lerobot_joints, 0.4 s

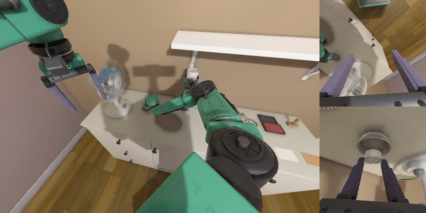R joints 76 53 -119 80 29 -32 92, 617 -348 885, 62 -16 -77, 26 97 0, 36. L joints 125 6 -94 76 124 -98 70, 449 -41 1237, 0 0 -100, 0 100 0, 80. Torso joints 845. Camera 115 -54 1477, 52 -45 -73, -65 -76 0
{"right_j1.pos": 76.2, "right_j2.pos": 53.2, "right_j3.pos": -119.3, "right_j4.pos": 80.4, "right_j5.pos": 29.1, "right_j6.pos": -32.4, "right_j7.pos": 91.7, "right_grip.pos": 45, "left_j1.pos": 125.3, "left_j2.pos": 6.2, "left_j3.pos": -94.3, "left_j4.pos": 75.5, "left_j5.pos": 124.2, "left_j6.pos": -98.3, "left_j7.pos": 70.5, "left_grip.pos": 100, "t1.pos": 845.0}

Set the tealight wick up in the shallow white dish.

{"right_j1.pos": 75.2, "right_j2.pos": 52.6, "right_j3.pos": -119.1, "right_j4.pos": 79.2, "right_j5.pos": 28.4, "right_j6.pos": -31.7, "right_j7.pos": 92.3, "right_grip.pos": 40, "left_j1.pos": 125.3, "left_j2.pos": 6.1, "left_j3.pos": -94.3, "left_j4.pos": 75.5, "left_j5.pos": 124.1, "left_j6.pos": -98.3, "left_j7.pos": 70.5, "left_grip.pos": 100, "t1.pos": 845.0}
